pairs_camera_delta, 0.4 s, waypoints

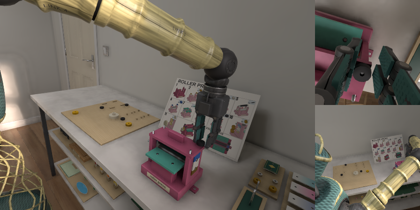R 152 105 532, -8 93 35, 73 29 -61, 29. Base. Camera 442, 7 -93 -35

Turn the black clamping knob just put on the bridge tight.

position x=-23 y=+5 z=-15 rotation rx=-0.1 ry=+0.2 rz=-0.4 | base forward=+0 left=+0 turn_left=+0.0
